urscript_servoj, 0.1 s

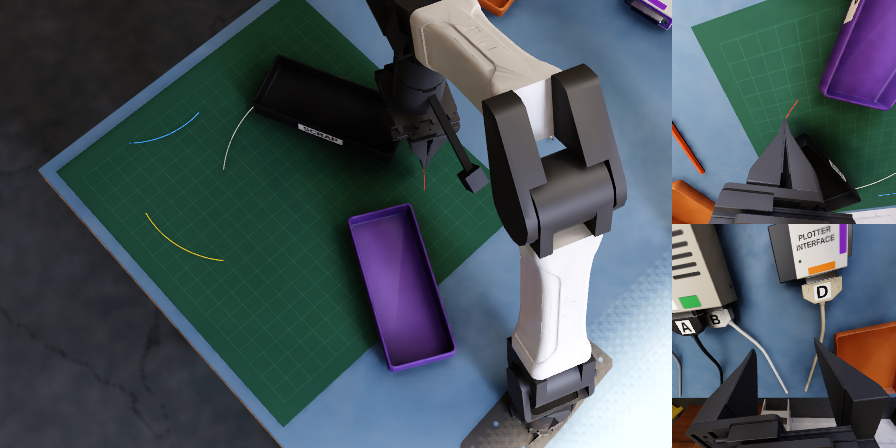R joints 2 27 73 82 93 -1, 397 -296 114, -3 -5 -100, -5 100 -5, 75. L joints 24 23 98 60 90 -5, 349 175 29, -2 1 -100, 49 87 0, 0. Camera 97 587 1032, 25 -26 -93, -72 -69 0
servoj([0.0399, 0.4633, 1.2814, 1.4324, 1.6241, -0.0130]) # right
rq_move(0) # right
servoj([0.4209, 0.3958, 1.7139, 1.0489, 1.5719, -0.0957]) # left
rq_move(255) # left

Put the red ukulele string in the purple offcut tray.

servoj([0.4209, 0.3972, 1.6447, 1.1136, 1.5719, -0.0957]) # left
